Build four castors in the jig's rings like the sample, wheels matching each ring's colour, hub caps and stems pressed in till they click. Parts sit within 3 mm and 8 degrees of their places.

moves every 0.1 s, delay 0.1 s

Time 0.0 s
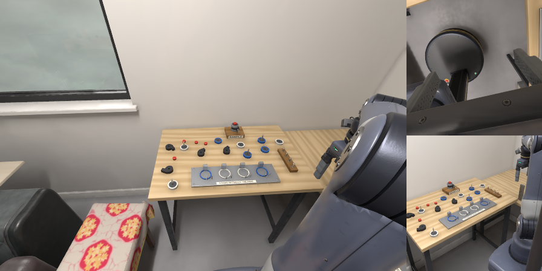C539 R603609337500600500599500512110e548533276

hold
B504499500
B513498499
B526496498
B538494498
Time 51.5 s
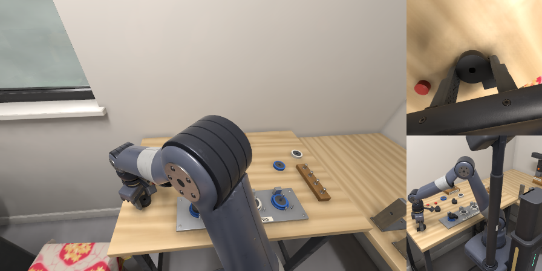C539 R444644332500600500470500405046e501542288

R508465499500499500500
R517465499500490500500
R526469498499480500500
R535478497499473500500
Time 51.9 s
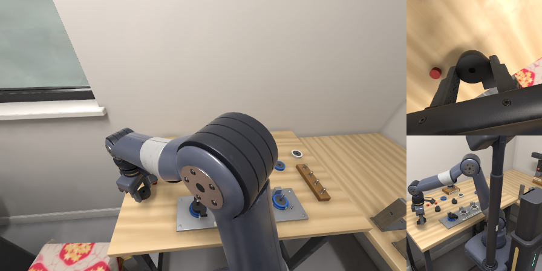C539 R448630332500600501476501403046e508538284

R539488496500469500500
R542495496500467500500
R543498497500467499500
R544498497500467499500
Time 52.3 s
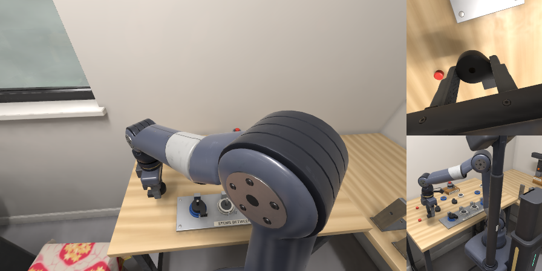C539 R464624331499600500521500402046e520533277

R543498496500467500500
R543498496500466500500
R543499496500467499500
R543499496500467499500
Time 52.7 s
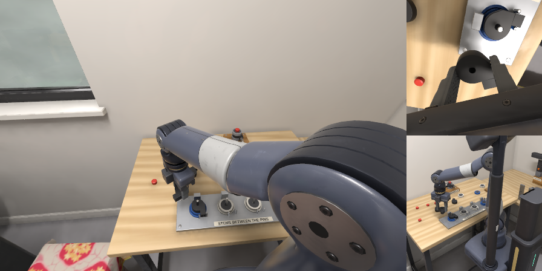C539 R482623330499600500566501424046e530531269

R543499496500466500500
R542498497500467500500
R542499497500467499500
R542501497500467499500
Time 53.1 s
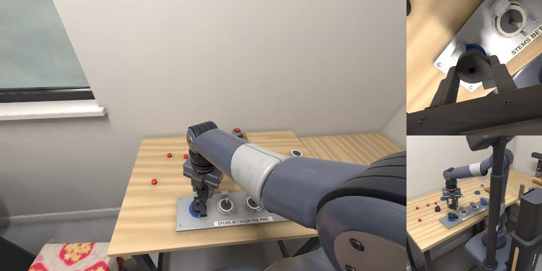C539 R501623328499600500594501465046e537531260

R540503497500469499500
R530505498500478499500
R519507499500488500500
R510505499500495500500
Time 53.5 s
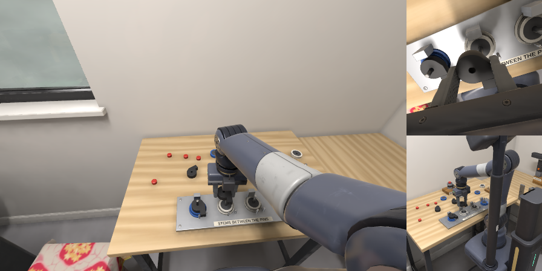C539 R517624327500600500600500507046e538531254

hold
hold
R500500501
R500501501
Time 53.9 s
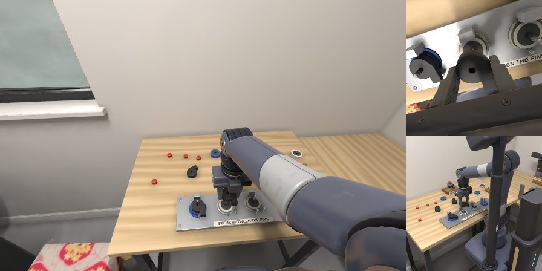C539 R519626327500600500599500512046e538531254

R500505500500499500500
R501508499
R501509499
R501508500
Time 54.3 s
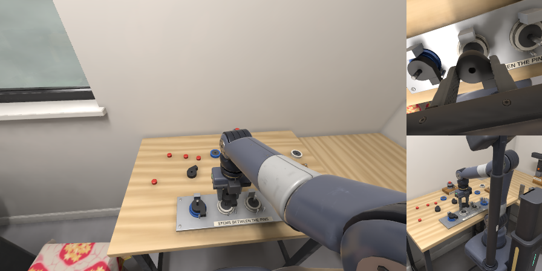C539 R519628327500600500599500512046e538531255

hold
R500501500
hold
hold
